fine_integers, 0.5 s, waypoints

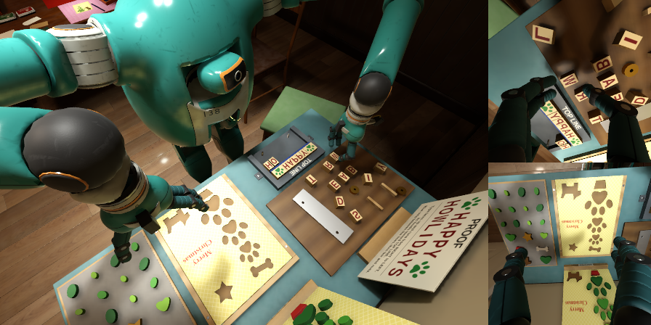R 372 -289 266, 0 0 -100, 0 100 0, 126, tips 0 -75 146, 12 74 147, -12 74 147. L 410 227 70, 0 0 -100, 86 -52 0, 40, tips 0 29 146, 12 -28 147, -12 -28 147. Base. Camera 557 -248 664, -43 32 -85, 63 78 -3
37158,-28924,26641,32,31388,23,12610,0,-7490,14558,1152,7365,14673,-1152,7365,14673,41040,22717,6952,27343,15453,6,3967,0,2864,14598,1152,-2795,14704,-1151,-2832,14707,0,0,0

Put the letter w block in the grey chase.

37147,-28923,26512,37,31414,18,12610,0,-7487,14560,1151,7360,14675,-1152,7360,14675,40938,22790,7010,22165,22262,-55,3969,0,2875,14595,1151,-2807,14698,-1152,-2844,14701,-21,6,0
